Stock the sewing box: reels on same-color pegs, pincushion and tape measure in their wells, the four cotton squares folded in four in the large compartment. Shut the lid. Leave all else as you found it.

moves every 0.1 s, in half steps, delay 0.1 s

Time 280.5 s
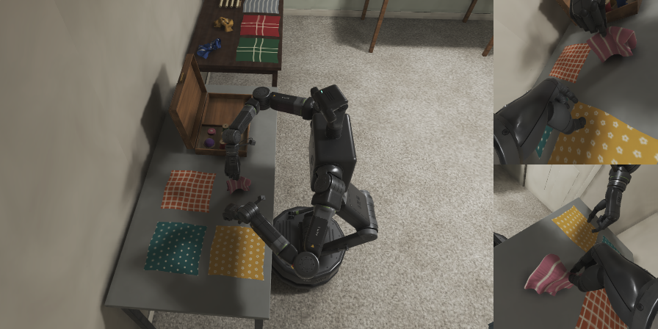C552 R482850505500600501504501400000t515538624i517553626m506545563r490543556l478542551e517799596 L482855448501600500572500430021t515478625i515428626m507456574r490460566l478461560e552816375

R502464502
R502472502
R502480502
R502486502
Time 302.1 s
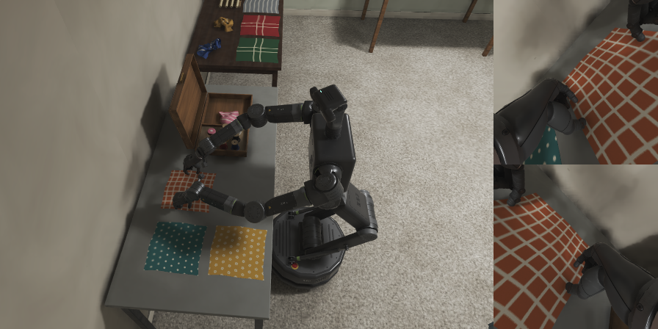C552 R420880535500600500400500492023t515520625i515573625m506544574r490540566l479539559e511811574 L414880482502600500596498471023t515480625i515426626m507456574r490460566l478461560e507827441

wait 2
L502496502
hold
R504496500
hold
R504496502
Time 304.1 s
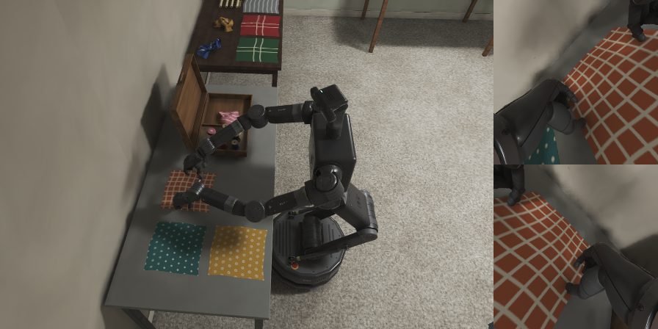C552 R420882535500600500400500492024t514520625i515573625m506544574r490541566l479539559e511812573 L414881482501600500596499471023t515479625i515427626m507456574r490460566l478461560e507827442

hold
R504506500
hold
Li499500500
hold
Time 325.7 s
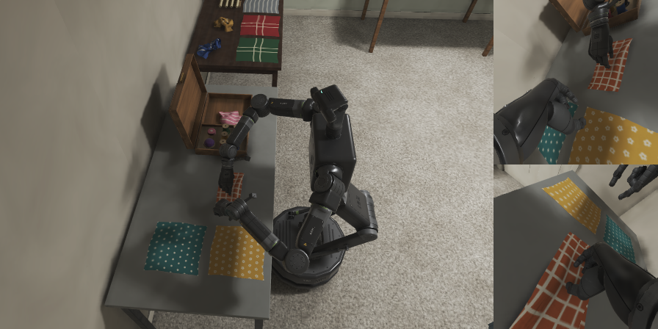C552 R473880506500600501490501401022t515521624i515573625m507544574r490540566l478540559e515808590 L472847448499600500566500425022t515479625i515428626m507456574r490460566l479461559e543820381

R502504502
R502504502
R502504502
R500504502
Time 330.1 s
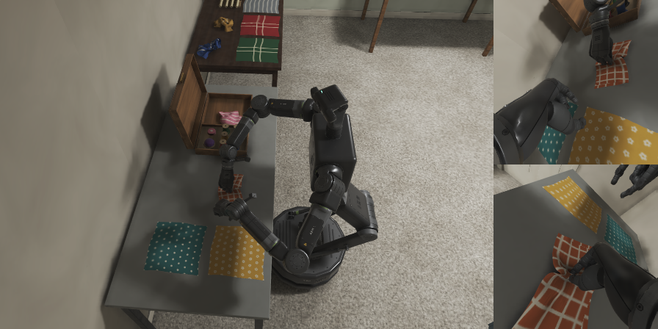C552 R473881506500600501490501401000t513539625i517552626m507544564r491541557l479541552e515809590 L472847448499600500566500425022t515479625i515428626m507456574r490460566l479461559e543820381

R502494502m500501498r499501499
R500486504l500501499
R500474504r499502499
R502462502
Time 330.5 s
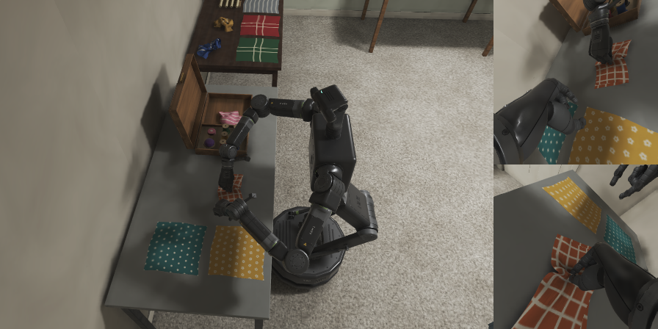C552 R473879506500600501489501401000t513539625i516552626m507545563r490542556l478542551e515808590 L472847448499600500566500425022t515479625i515428626m507456574r490460566l479461559e543820381

R504454502
R502450502
R500450502
R502450502e499468506
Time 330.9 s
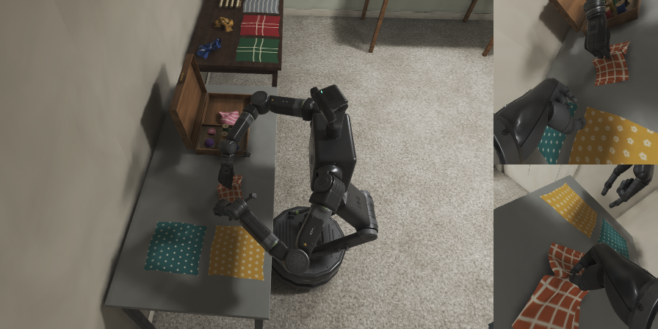C552 R473870506500600501490501401000t513539625i516552626m507545563r490543556l478542551e515803592 L472847448499600500566500425022t515479625i515428626m507456574r490460566l479461559e543820381

R502450502
R502450502
R502450502
R502450502
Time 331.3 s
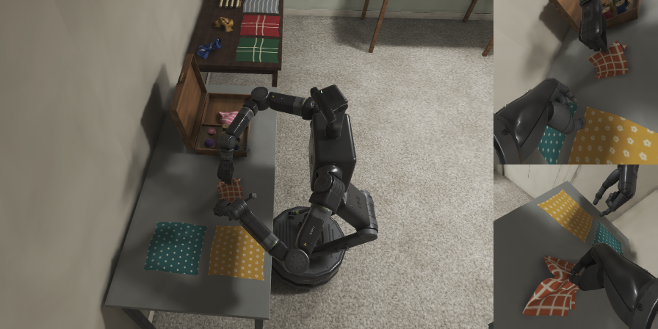C552 R473860506500600501490501401000t513539625i516552626m507545563r490543556l478542551e515797593 L472847448499600500566500425022t515479625i515428626m507456574r490460566l479461559e543820381

R502452502500502500500
R502454504500506500500
R503456508500510500500e505468512
R505462510500512500500e507464513
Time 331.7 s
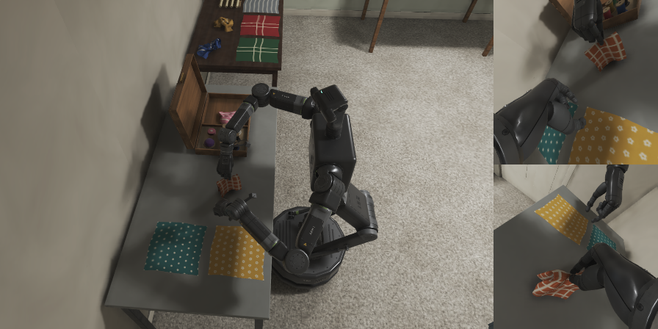C552 R473850507500600501485501401000t513539625i516552626m507545563r490543556l478542551e516792595 L472847449499600500566500425022t515479625i515428626m507456574r490460566l479461559e543820381

R507470511500516500500e507472513
R505476512500518500500e509476515
R505480514500518500500
R505478514500520500500
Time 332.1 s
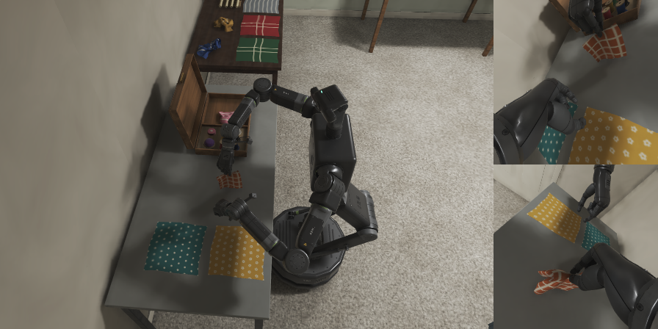C552 R474845508500600501474501403000t513539625i516552626m507545563r490543556l478542551e518786598 L472847448499600500566500425022t515479625i515428626m507456574r490460566l479461559e543820381

R505482514500520500500
R505482514500520500500
R505482514500520500500
R505478514500520500500i506470484
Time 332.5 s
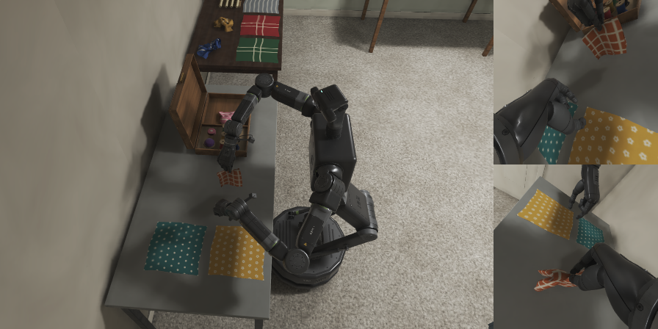C552 R475842511501600501460501408000t513539625i517552626m507545563r490543556l478542551e520782601 L472847449499600500566500425022t515479625i515428626m507456574r490460566l479461559e543820381

R505480514500520500500
R505480514500518502500
R505482514500518502500
R505480514500520500500e511474507
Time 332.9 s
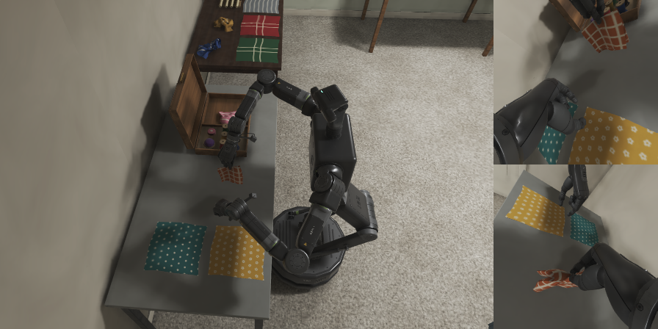C552 R475838513500600501448501414000t513539625i517552626m507545563r490543556l478542551e522777603 L472847449499600500566500425022t515479625i515428626m507456574r490460566l479461559e543820381

R507480513500520500500e511474507
R505480514500520500500e511474505
R505480512500520500500
R505482514500520500500
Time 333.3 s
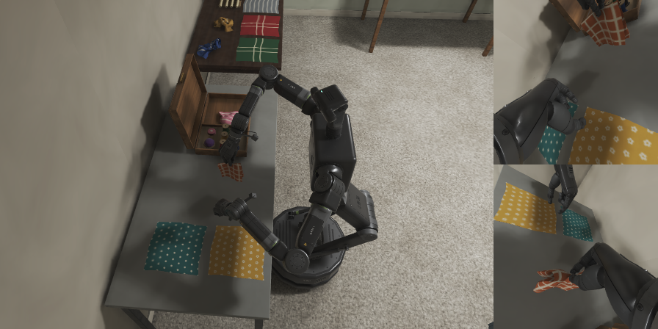C552 R476834516500600501435501424000t513539625i517552626m507545563r490543556l478542551e524772604 L472847449499600500566500425022t515479625i515428626m507456574r490460566l479461559e543820381

R507480513500520500500
R505480514500518500500
R505484512500514500500
R505488510500512500500
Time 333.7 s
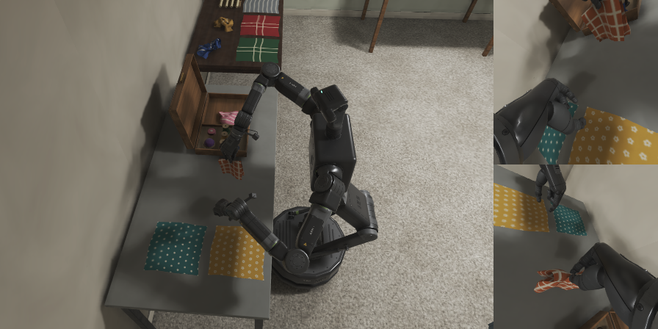C552 R477831518500600500427501431000t513539625i517552626m507545563r490543556l478542551e526769606 L472847449499600500566500425022t515479625i515428626m507456574r490460566l479461559e543820381

R505490506500508500500
R502494504500504502500
R502496502
hold
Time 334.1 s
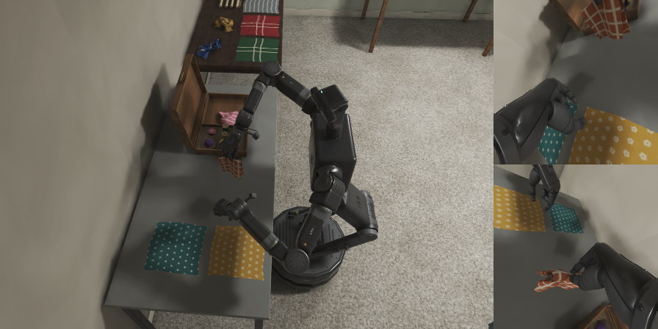C552 R477830519500600501425500434000t513539625i517552626m507545563r490543556l478542551e527768606 L472847449499600500566500425022t515479625i515428626m507456574r490460566l479461559e543820381

hold
hold
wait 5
R503498508500502500500
R506496518500504500500
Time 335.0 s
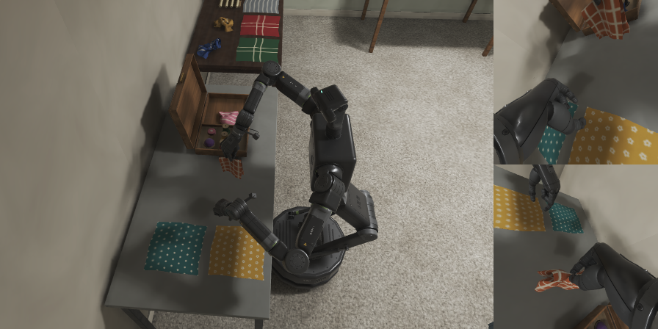C552 R477830518500600501425500434000t513539625i517552626m507545563r490543556l478542551e527768606 L472847449499600500566500425022t515479625i515428626m507456574r490460566l479461559e543820381

R507492529498508500500
R508490541498510500500
R509490551500512500500
R510488559500514500500e536494537
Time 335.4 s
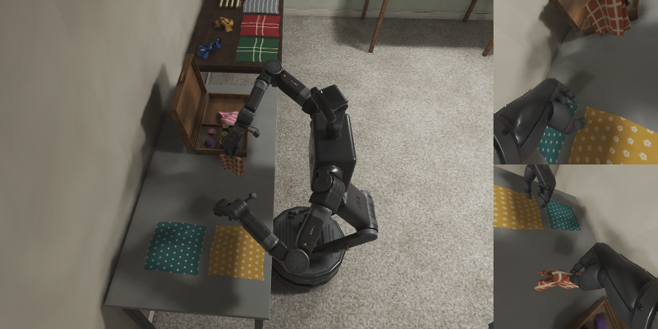C552 R478829525500600500421500439000t513539625i517552626m507545563r490543556l478542551e531769612 L472847449499600500566500425022t515479625i515428626m507456574r490460566l479461559e543820381

R510486561500516500500
R510486561500516500500
R510488561500516500500
R510488559500514500500
